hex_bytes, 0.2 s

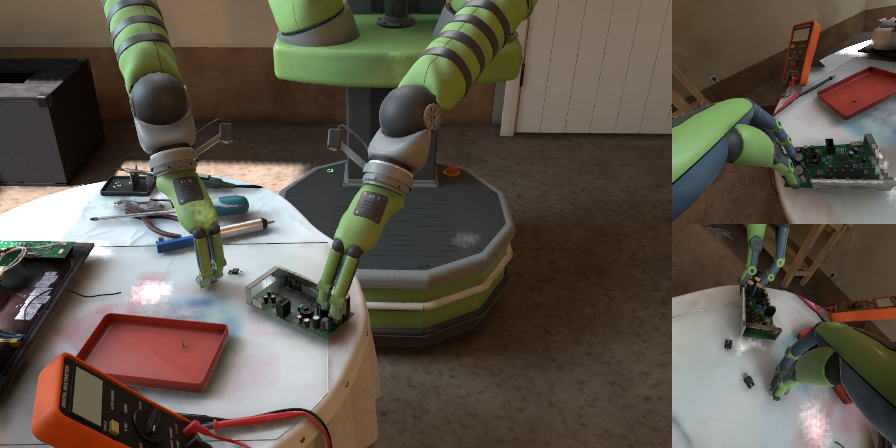R -197 586 826, -2 100 3, 40 3 -92, 0, tips 15 35 146, 23 44 144, 6 44 144. L -7 558 732, -23 97 -2, 26 8 96, 24, tips 15 -19 147, 24 -55 146, 6 -61 143. Camera 604, -1 52 85, 100 2 0

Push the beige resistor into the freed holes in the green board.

7E97F67FF7FF805984FFF801809801800800800800800800800800800800800800ED9800800800800800800800800800
